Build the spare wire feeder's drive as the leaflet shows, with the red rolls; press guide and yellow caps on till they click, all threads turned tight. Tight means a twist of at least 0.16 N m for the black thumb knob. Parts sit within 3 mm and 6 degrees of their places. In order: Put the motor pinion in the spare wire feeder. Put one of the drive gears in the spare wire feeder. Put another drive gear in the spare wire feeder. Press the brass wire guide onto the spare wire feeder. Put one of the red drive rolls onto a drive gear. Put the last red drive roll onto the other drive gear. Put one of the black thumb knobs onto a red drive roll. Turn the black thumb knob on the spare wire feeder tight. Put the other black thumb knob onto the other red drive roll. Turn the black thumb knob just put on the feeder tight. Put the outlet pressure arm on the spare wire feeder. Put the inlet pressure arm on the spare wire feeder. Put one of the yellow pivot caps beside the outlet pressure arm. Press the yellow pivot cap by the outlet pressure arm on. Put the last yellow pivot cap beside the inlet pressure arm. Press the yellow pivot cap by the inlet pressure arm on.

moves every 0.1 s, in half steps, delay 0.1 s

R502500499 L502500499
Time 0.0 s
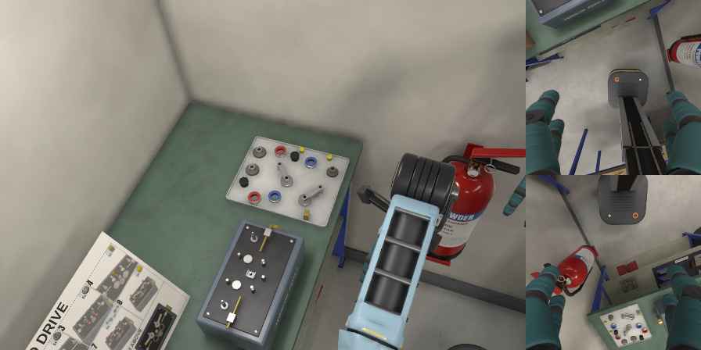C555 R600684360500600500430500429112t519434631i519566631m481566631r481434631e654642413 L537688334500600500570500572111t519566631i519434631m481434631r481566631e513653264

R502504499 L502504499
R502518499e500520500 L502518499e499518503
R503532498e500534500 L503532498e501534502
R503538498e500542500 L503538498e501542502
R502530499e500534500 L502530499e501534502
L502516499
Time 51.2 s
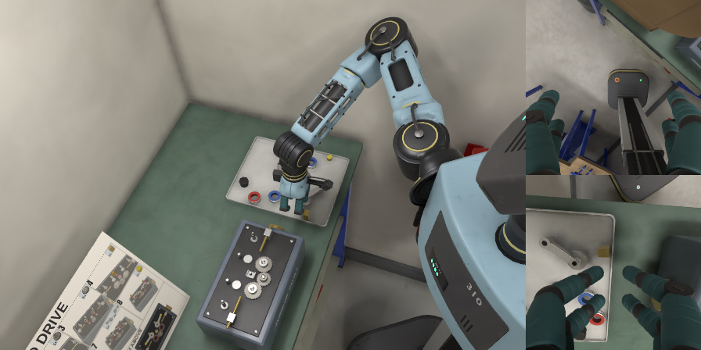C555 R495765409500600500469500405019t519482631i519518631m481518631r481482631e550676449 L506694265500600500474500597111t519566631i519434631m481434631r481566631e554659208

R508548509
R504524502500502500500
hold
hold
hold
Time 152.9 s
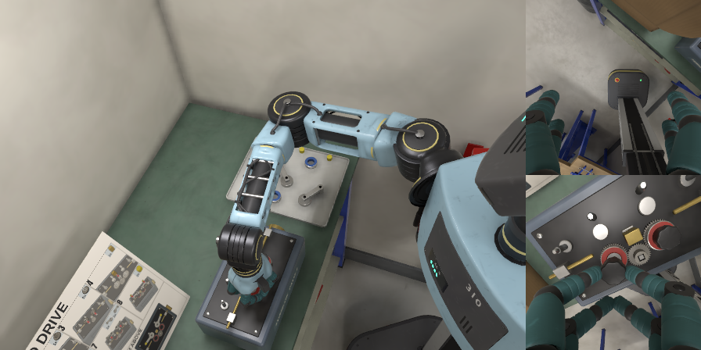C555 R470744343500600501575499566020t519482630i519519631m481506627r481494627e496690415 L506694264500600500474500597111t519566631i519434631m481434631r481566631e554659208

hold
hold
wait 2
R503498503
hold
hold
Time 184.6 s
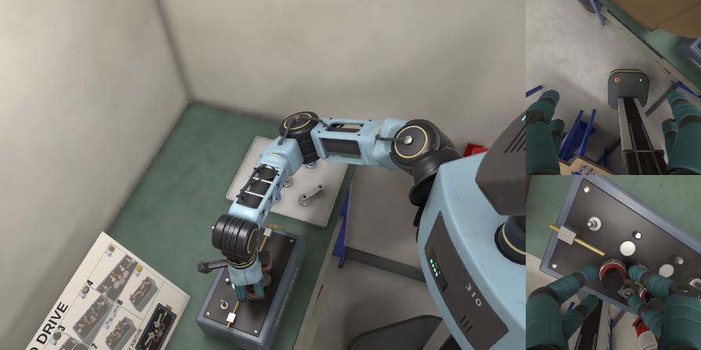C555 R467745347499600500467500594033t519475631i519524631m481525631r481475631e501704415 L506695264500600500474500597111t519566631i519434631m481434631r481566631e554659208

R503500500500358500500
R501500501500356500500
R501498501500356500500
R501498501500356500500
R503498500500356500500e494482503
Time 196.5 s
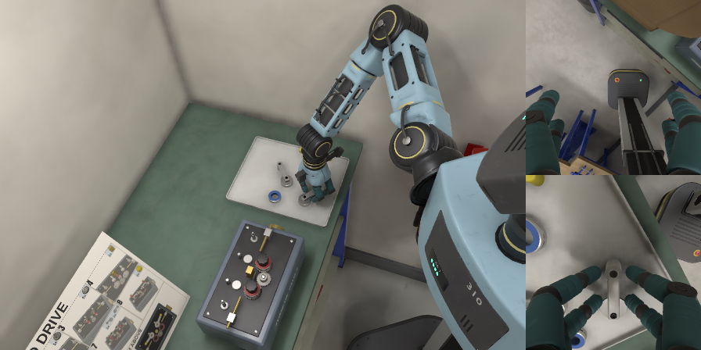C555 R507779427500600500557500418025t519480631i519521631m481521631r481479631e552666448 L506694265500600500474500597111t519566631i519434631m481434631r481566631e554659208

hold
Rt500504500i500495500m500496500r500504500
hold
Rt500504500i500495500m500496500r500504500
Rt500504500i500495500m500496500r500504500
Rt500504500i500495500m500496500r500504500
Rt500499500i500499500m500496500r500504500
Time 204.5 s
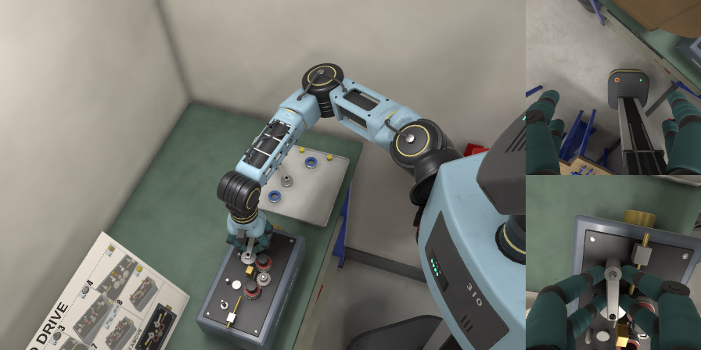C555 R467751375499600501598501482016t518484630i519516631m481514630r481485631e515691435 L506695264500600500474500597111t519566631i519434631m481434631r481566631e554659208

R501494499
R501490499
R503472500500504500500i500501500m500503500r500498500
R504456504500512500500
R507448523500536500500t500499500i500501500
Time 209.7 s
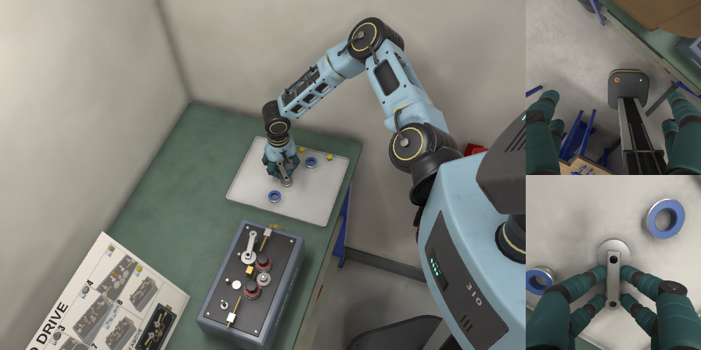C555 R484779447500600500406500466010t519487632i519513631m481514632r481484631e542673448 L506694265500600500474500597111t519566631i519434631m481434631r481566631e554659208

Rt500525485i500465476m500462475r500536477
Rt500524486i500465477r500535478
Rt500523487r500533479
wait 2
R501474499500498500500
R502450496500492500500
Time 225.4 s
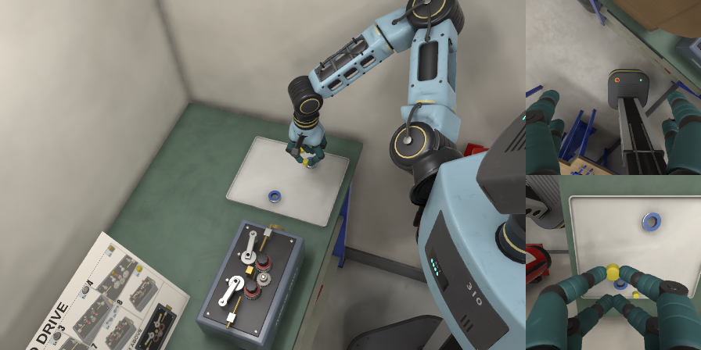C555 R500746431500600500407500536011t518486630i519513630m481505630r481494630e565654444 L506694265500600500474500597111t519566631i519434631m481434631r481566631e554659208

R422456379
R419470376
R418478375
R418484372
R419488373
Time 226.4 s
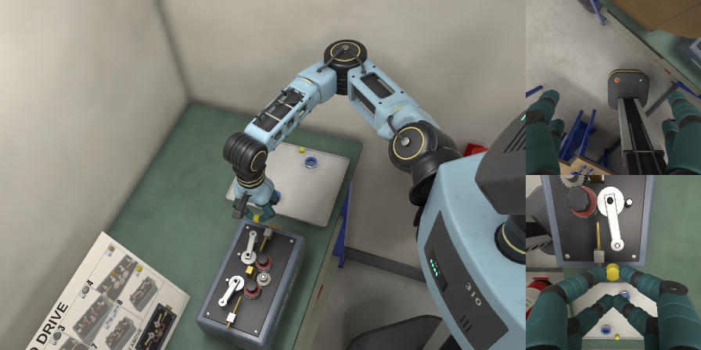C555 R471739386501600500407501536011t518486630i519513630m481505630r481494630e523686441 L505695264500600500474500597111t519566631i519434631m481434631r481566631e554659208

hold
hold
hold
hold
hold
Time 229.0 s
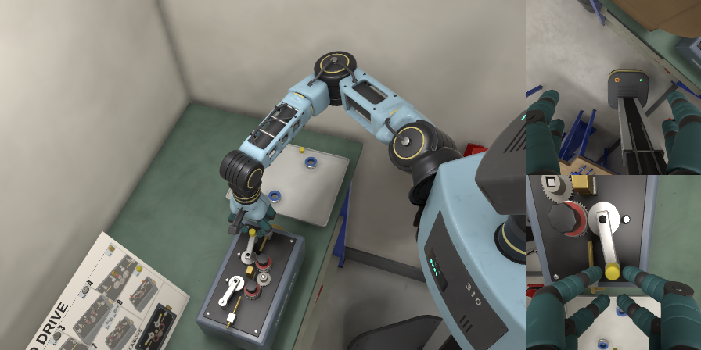C555 R469746384500600500407500536023t518480630i519519631m481515631r481485631e521687440 L506694264500600500474500597111t519566631i519434631m481434631r481566631e554659208

R514478495
R524486491
R529494490
R527500491
R519506494
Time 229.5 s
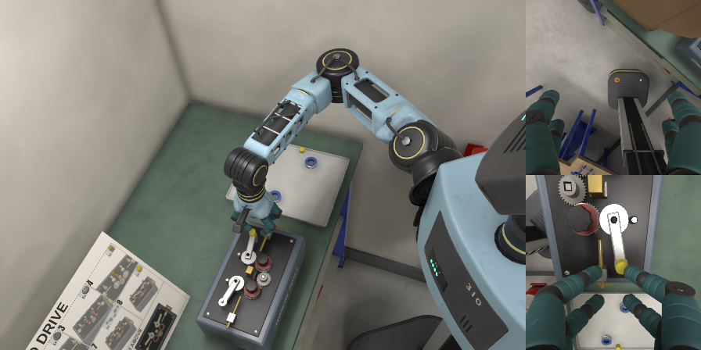C555 R473743383500600500407500536022t518481631i519519631m481519631r481481631e523686441 L506694264500600500474500597111t519566631i519434631m481434631r481566631e554659208

R510512496
R504514499
R504514499
R504516499i500501501
R503518500i500501502
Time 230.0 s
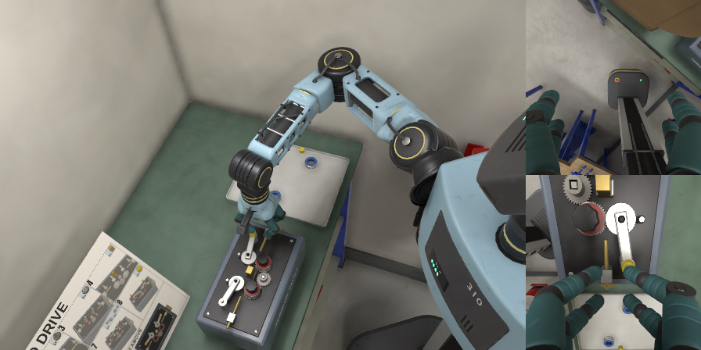C555 R474744383499600500407499536022t518481631i519519630m481519631r481481631e523686441 L506694264500600500474500597111t519566631i519434631m481434631r481566631e554659208

hold
hold
R504512499i500502503
R504506499
R504500499
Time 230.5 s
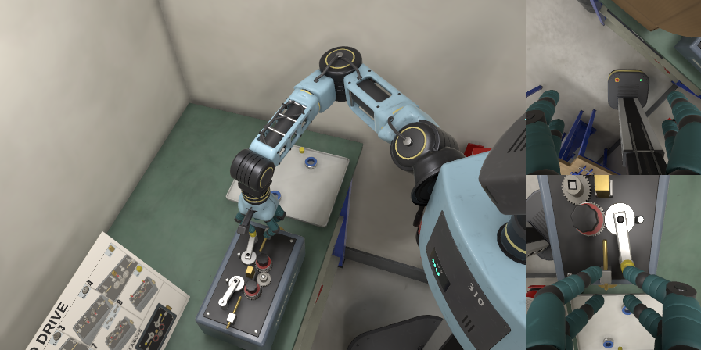C555 R473744383498600500407498536021t518481631i519518630m481519631r481481631e523686441 L506695264500600500474500597111t519566631i519434631m481434631r481566631e554659208

R503494500i500502503
R499492501i500502503
R494492503
R484494506
R478498509i500501500
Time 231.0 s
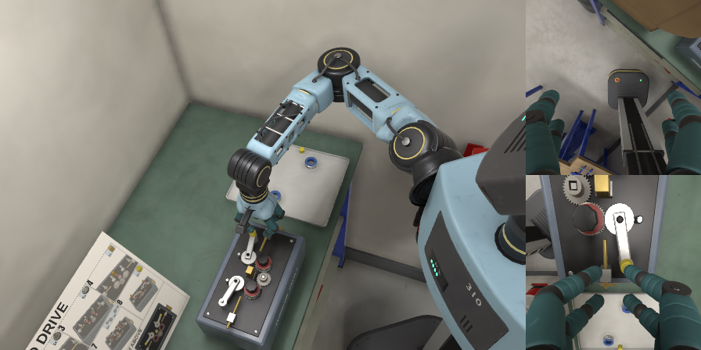C555 R472743383500600500407500536023t518481631i519520633m481519631r481481631e523686441 L506695264500600500474500597111t519566631i519434631m481434631r481566631e554659208

R480508508i500499498
R486520505
R494524503
R499522501
R501514501
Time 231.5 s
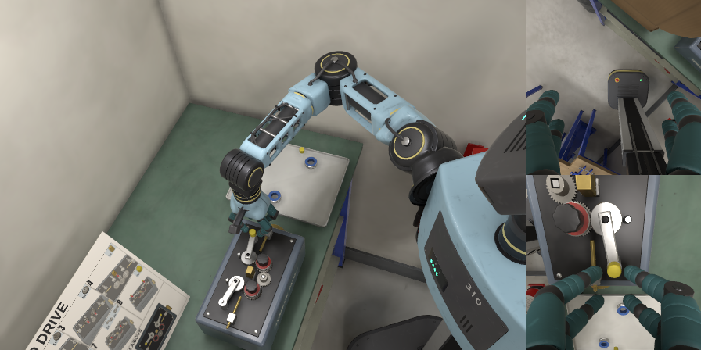C555 R469746384500600500407500536022t518481631i519519631m481519631r481481631e522688440 L506694264500600500474500597111t519566631i519434631m481434631r481566631e554659208

hold
R503502500
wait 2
Rt500506500i500495500m500495500r500504500
hold
Rt500506500i500495500r500504500
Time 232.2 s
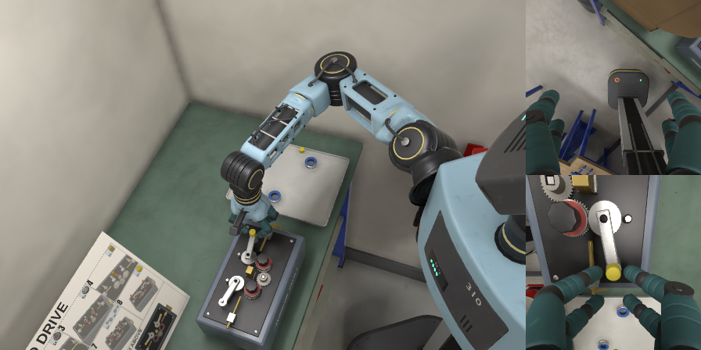C555 R469747384500600500407500536017t518484631i519517631m481517631r481483631e522688440 L506694264500600500474500597111t519566631i519434631m481434631r481566631e554659208

Rt500506500i500495500m500495500r500504500
Rt500501499i500500499m500495500r500504500
Ri500500499r500504500
Rm500495500r500504500
Rm500495500r500504500
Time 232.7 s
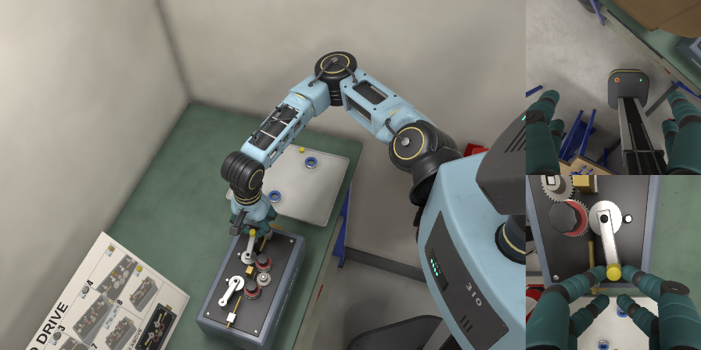C555 R469747384500600500407500536014t518486631i519516631m481510631r481489631e522688440 L506694264500600500474500597111t519566631i519434631m481434631r481566631e554659208

Rm500495500r500504500
Rm500496500r500504500
Rr500504500
Rt500503499i500495499m500496498r500504498
Rt500507497i500490496m500490495r500509495
Rt500510496i500485494m500486492r500513493
R501496499
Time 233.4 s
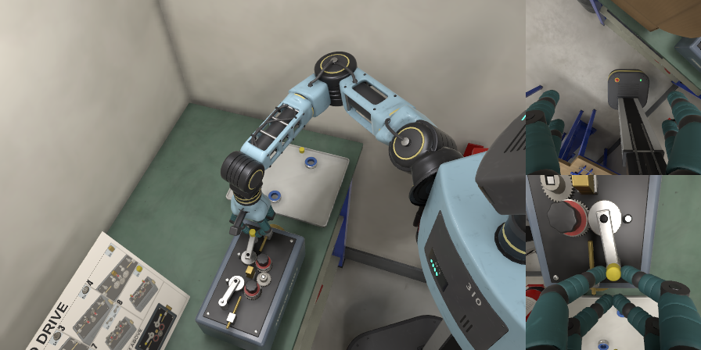C555 R469748384500600500407500536011t518487631i519514631m481505631r481493630e522688440 L506694264500600500474500597111t519566631i519434631m481434631r481566631e554659208

R501494499m500487493
R501492499i500487495
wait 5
Rt500505498i500493497m500493497r500507497
Rt500501500i500501500m500501500r500501500
Rt500498500i500502500m500502500r500498500
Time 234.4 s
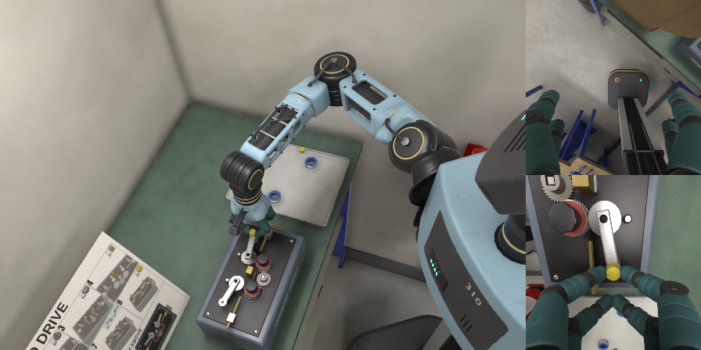C555 R469747384500600500407500536012t518486631i519514631m481506631r481493631e521688440 L506694265500600500474500597111t519566631i519434631m481434631r481566631e554659208

R503492500t500496500i500504500m500504500r500496500
R503492500t500493500i500507500m500512500r500489500
R503488500t500493500i500505500m500512500r500489500
R503474500t500498500i500502500
R505456506m500505500
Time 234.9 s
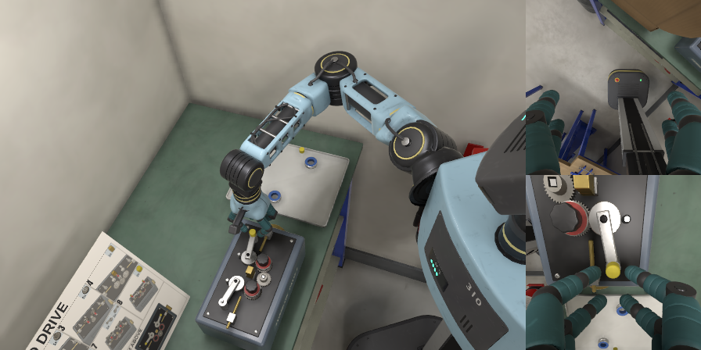C555 R469746384500600500407500536026t518478631i519521631m481516631r481483631e522687440 L506695264500600500474500597111t519566631i519434631m481434631r481566631e554659208

R518444538
R532444576
R545462608
R551482627
R553498635e612406522
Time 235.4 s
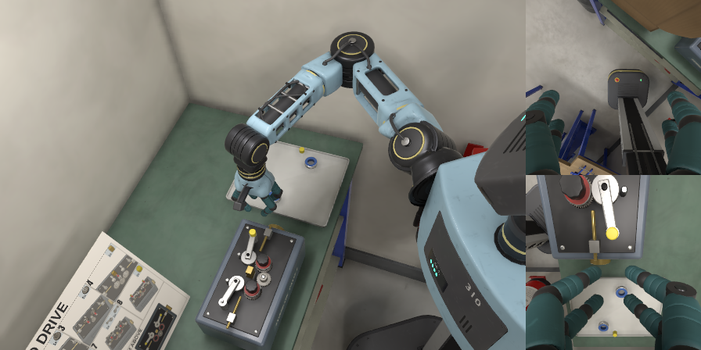C555 R474737398500600500406500535024t518480631i519520631m481520631r481480631e534675446 L506694264500600500474500597111t519566631i519434631m481434631r481566631e554659208

R553504638e606416509
R555510637e602432502
R553518635e591442496
R554530633
R552542631
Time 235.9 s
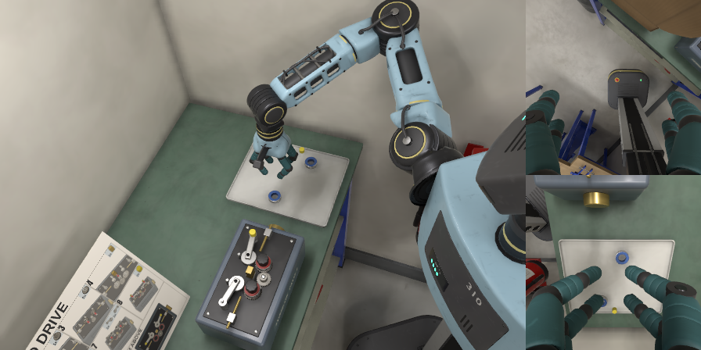C555 R484740425500600499406500535024t518480631i519520631m481520631r481480631e554661447 L506695264500600500474500597111t519566631i519434631m481434631r481566631e554659208

R551554627
R548562624
R548568621
R548570621
R549572618
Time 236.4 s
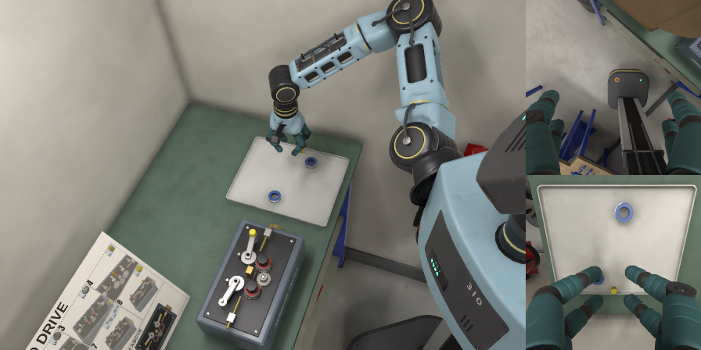C555 R493752449500600499407501536024t518480631i519520631m481520631r481480631e559658446 L506694265500600500474500597111t519566631i519434631m481434631r481566631e554659208

R549574615
R544580604
R537582588
R524578559
R514566530
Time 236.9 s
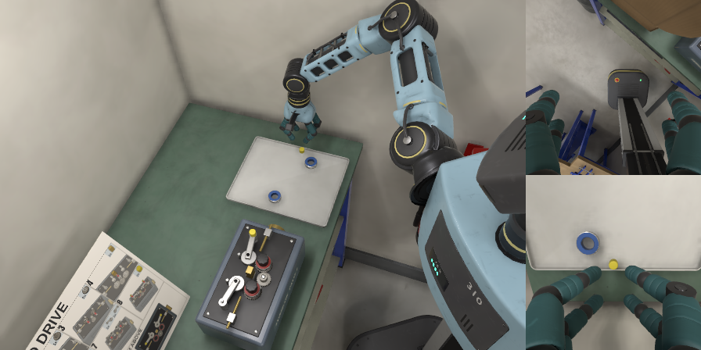C555 R500768469500600499407501536024t518480631i519520631m481520631r481480631e556664448 L506694265500600500474500597111t519566631i519434631m481434631r481566631e554659208

R507544510
hold
R503508497501500501500
hold
hold
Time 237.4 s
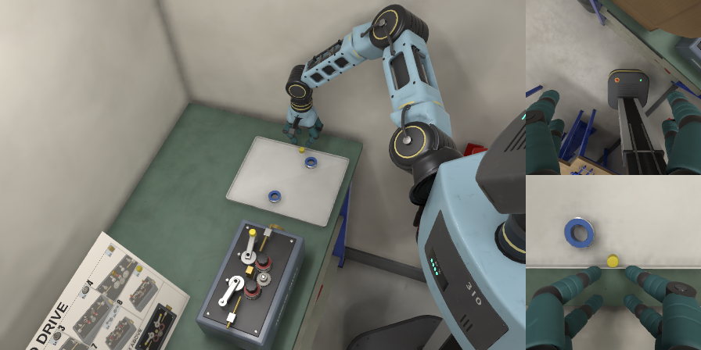C555 R501773471500600500407500536024t518480631i519520631m481520631r481480631e553667448 L506695265500600500474500597111t519566631i519434631m481434631r481566631e554659208

hold
R500508497
R500518497
R500528497
R501532499
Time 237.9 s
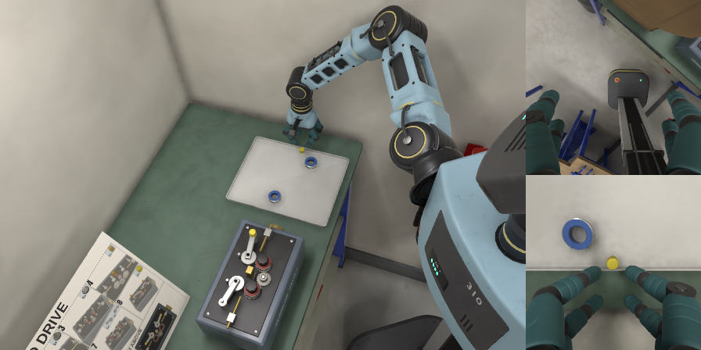C555 R501775471500600500407500536024t518480631i519520631m481520631r481480631e552667448 L506694265500600500474500597111t519566631i519434631m481434631r481566631e554659208

R501530499
R501526499
R503518497
R501512499
hold
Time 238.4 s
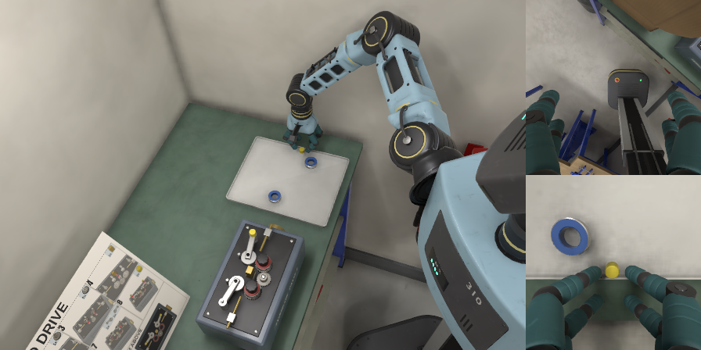C555 R501781471500600500407500536024t518480631i519520631m481520631r481480631e549670449 L506694265500600500474500597111t519566631i519434631m481434631r481566631e554659208

hold
hold
hold
Rt500505500i500496500m500495500r500504500
hold
Rt500505500i500496500r500504500
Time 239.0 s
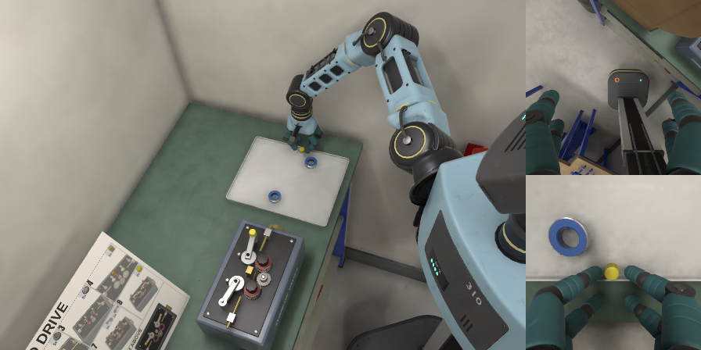C555 R501781471500600500407500536018t518483631i519518631m481517631r481483631e549671449 L506694265500600500474500597111t519566631i519434631m481434631r481566631e554659208

Rt500505500i500496500m500495500r500504500
Rt500505500i500496500m500495500r500504500
Rt501500500i500501500m500495500r500504500
Rt500499500m500495500r500504500
Rm500495500r500504500
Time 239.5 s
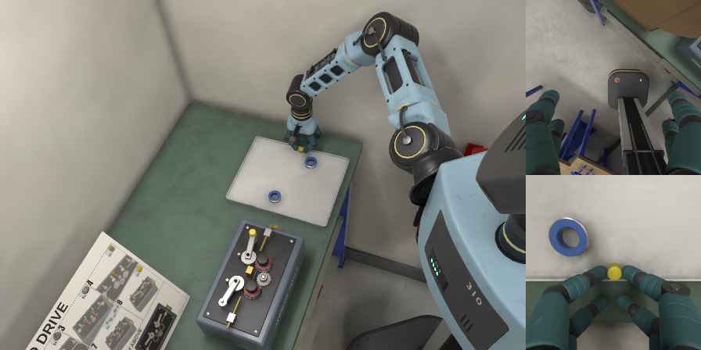C555 R501781471500600500407500536015t519486631i519517631m481510631r481488631e549671449 L506694265500600500474500597111t519566631i519434631m481434631r481566631e554659208

Ri500499500m500495500r500504500
Rm500495500r500504500
Rr500504500
Rr500504500
Rt500504498i500494498m500495497r500505498
Rt500508497i500488496m500489494r500510495
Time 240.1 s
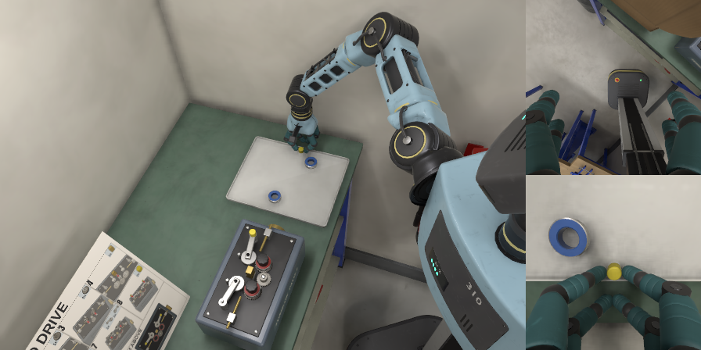C555 R501781471500600500407500536015t518486631i519517631m481506632r481492631e549671449 L506694265500600500474500597111t519566631i519434631m481434631r481566631e554659208

Rt500511496i500484494m500485492r500514493
hold
Rr500513493
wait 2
R503474497
R502448493
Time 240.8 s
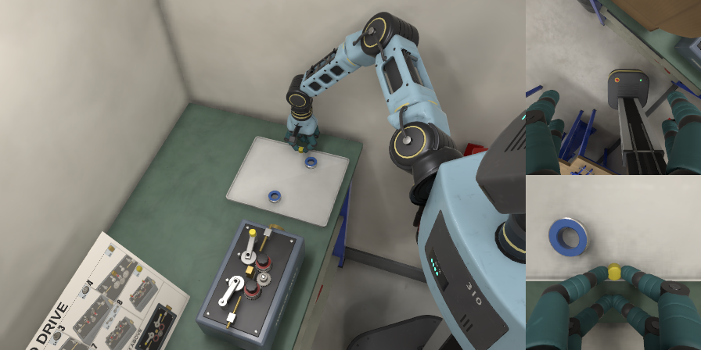C555 R501781471500600500407500536011t518488630i519515631m481505631r481493630e549670449 L506694265500600500474500597111t519566631i519434631m481434631r481566631e554659208

R494420473500502500500
R484406447500504500500e546458494
R471408418500506500500
R462418396500506500500
R458430383500506500500
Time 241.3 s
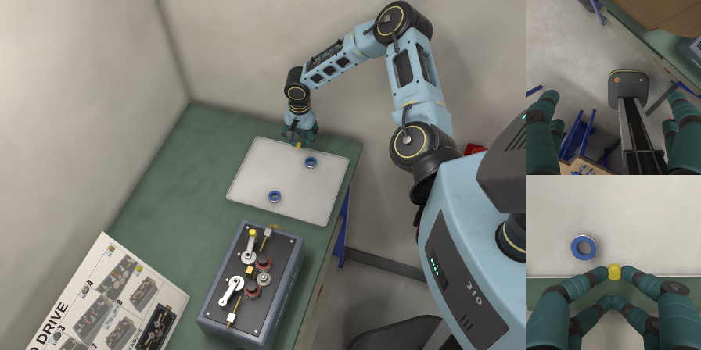C555 R499768464500600500407500537011t518488630i519515631m481505631r481493630e555664448 L506694265500600500474500597111t519566631i519434631m481434631r481566631e554659208

R456436378500506500500
R456440375500506500500
R456440372
R456442372499506501500
R456442372499506501500
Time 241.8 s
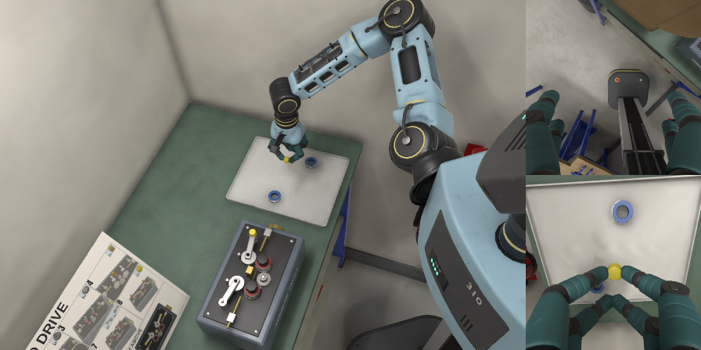C555 R489754439500600501409499541011t518488630i519515631m481505631r481493630e554661447 L506695265500600500474500597111t519566631i519434631m481434631r481566631e554658208

R456442375499506501500
R457444374499506499500
R456448372499506499500
R455454371
R453462369499506501500
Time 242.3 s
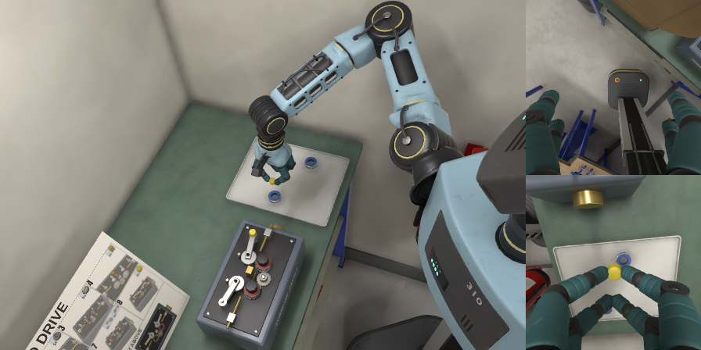C555 R480744414500600501411500545011t518488630i519515631m481505631r481493630e544668448 L506694265500600500474500597111t519566631i519434631m481434631r481566631e554658208

R454470366499506501500
R452480365499506501500
R452486362499506501500
R452490362499506501500
R452492362500506500500e382576421
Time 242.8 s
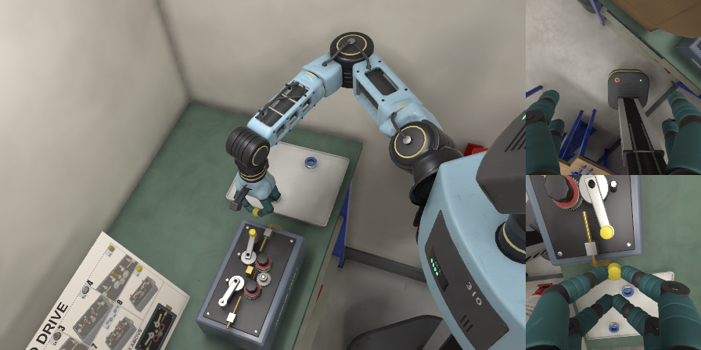C555 R471739388500600500412500548011t518488630i519515631m481505631r481493630e522685441 L506694265500600500474500597111t519566631i519434631m481434631r481566631e554658208

R454492363e387564409
R454492363501504501500
R454492363500506503500
R454494363500506503500
R456500369500506503500
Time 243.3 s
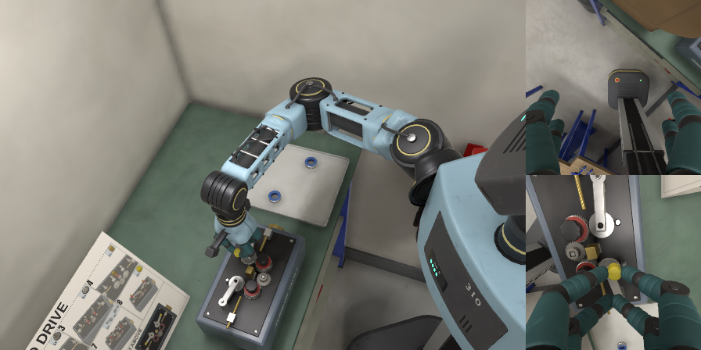C555 R461738361501600501414500552011t518488630i519515631m481505631r481493630e502696421 L506694264500600500474500597111t519566631i519434631m481434631r481566631e554659208

R460508382
R473524414500504503500
R484534450
R495532480
hold
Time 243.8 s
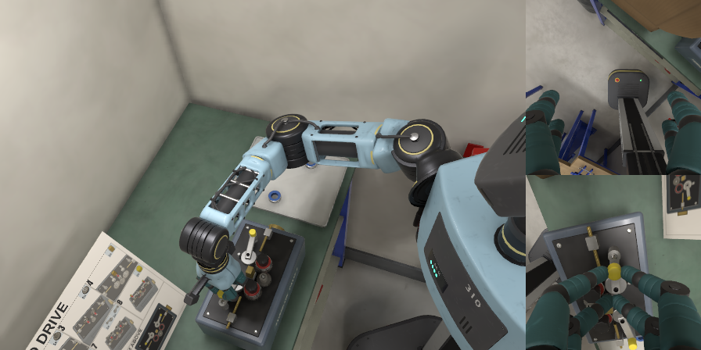C555 R455741343500600501416499554011t518488630i519515631m481505631r481493630e494699406 L506695264500600500474500597111t519566631i519434631m481434631r481566631e554659208

hold
R501502501
hold
hold
hold
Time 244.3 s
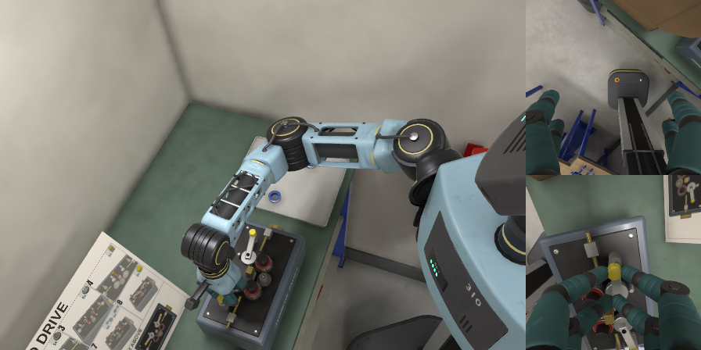C555 R454743342500600501416499554011t518488630i519515631m481505631r481493630e494700406 L506694264500600500474500597111t519566631i519434631m481434631r481566631e554659208

hold
hold
R501500501
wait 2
R501500501
R501502501
R501506501
R501510501
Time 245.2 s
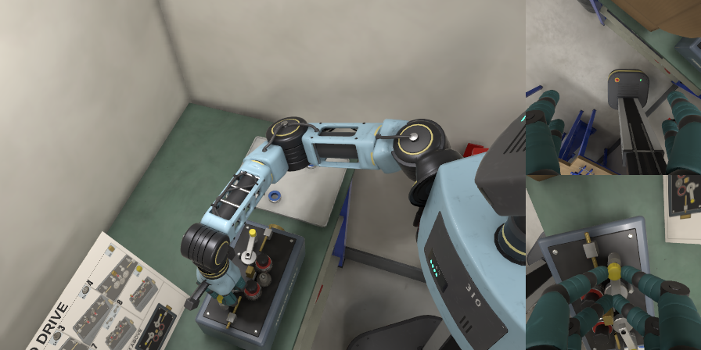C555 R454743342499600501416499554011t518488630i519515631m481505631r481493630e495700406 L506695264500600500474500597111t519566631i519434631m481434631r481566631e554659208

R501514501
R503516500
R504516502
R504514502
R503512500
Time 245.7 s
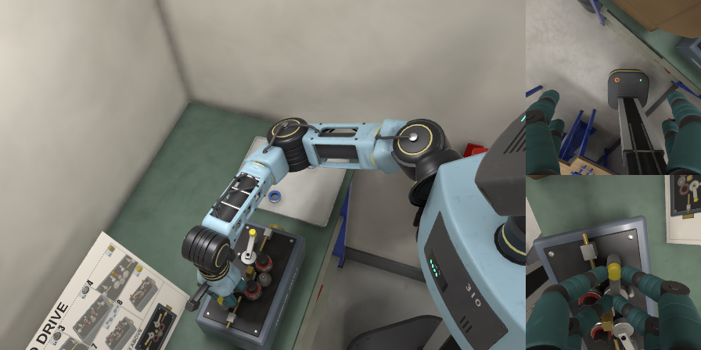C555 R454746343500600501416499554011t518488630i519515631m481505631r481493630e495701407 L506695264500600500474500597111t519566631i519434631m481434631r481566631e554659208

hold
hold
R501502501
Rt500508497i500485493
hold
